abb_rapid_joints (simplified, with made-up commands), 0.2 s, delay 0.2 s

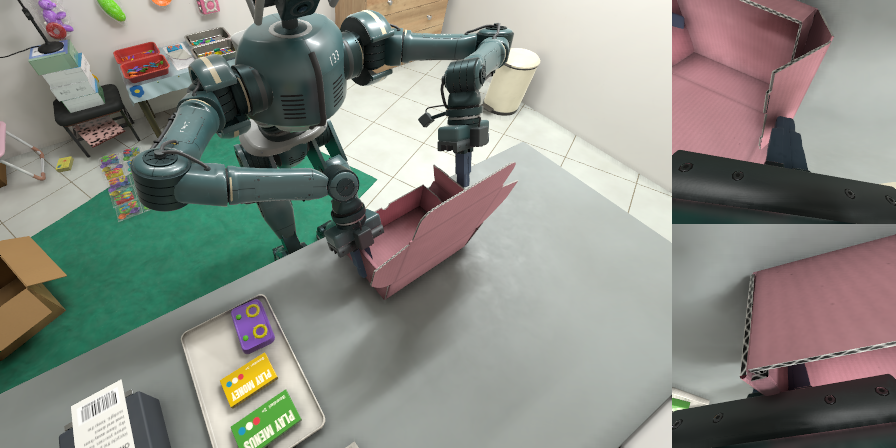R joints 102 35 -109 109 -113 69 -100, 517 -119 23, 48 0 -88, -1 100 0, 9. L joints 96 47 -80 113 -103 79 -108, 508 140 140, 50 -20 -85, -3 97 -24, 0. Torso joints 249. Base. Camera 793 -362 661, -52 32 -79, 54 84 -2
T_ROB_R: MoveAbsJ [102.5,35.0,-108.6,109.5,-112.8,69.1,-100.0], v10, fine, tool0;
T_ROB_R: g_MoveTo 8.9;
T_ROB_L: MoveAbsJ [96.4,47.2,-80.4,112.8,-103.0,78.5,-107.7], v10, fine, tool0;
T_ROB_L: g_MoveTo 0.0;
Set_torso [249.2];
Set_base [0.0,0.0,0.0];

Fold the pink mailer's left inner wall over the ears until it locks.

T_ROB_R: MoveAbsJ [101.4,35.1,-109.7,110.1,-116.4,67.8,-98.1], v40, fine, tool0;
T_ROB_R: g_MoveTo 0.0;
T_ROB_L: MoveAbsJ [97.1,45.0,-80.9,111.7,-103.3,80.1,-107.5], v50, fine, tool0;
Set_torso [248.4];
Set_base [0.0,-0.1,0.0];
